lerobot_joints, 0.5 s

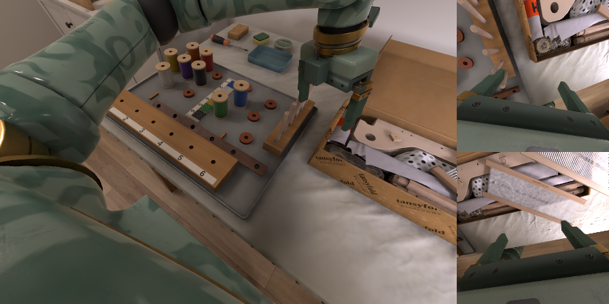R joints 152 -10 121 78 10 102 96, 538 -430 323, 0 0 -100, 0 -100 0, 110. L joints 107 27 -78 98 129 -106 77, 535 48 198, 4 -26 -96, -47 -86 21, 110. Torso joints 186. Base. Head 36 57. Camera 194 41 464, 44 32 -84, 59 -80 0
{"right_j1.pos": 152.0, "right_j2.pos": -9.8, "right_j3.pos": 121.1, "right_j4.pos": 77.5, "right_j5.pos": 9.6, "right_j6.pos": 102.0, "right_j7.pos": 95.9, "right_grip.pos": 100, "left_j1.pos": 107.3, "left_j2.pos": 27.2, "left_j3.pos": -77.9, "left_j4.pos": 97.9, "left_j5.pos": 129.3, "left_j6.pos": -105.8, "left_j7.pos": 77.4, "left_grip.pos": 100, "t1.pos": 186.2, "forward.pos": 0.0, "left.pos": 0.0, "turn_left.pos": 0.0, "pan.pos": 36.4, "tilt.pos": 57.2}

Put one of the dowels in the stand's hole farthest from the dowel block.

{"right_j1.pos": 152.0, "right_j2.pos": -9.7, "right_j3.pos": 121.1, "right_j4.pos": 77.5, "right_j5.pos": 9.5, "right_j6.pos": 102.0, "right_j7.pos": 96.0, "right_grip.pos": 100, "left_j1.pos": 117.7, "left_j2.pos": 28.5, "left_j3.pos": -88.1, "left_j4.pos": 96.5, "left_j5.pos": 139.4, "left_j6.pos": -113.8, "left_j7.pos": 77.3, "left_grip.pos": 100, "t1.pos": 185.9, "forward.pos": 0.0, "left.pos": 0.0, "turn_left.pos": 0.0, "pan.pos": 36.4, "tilt.pos": 57.1}
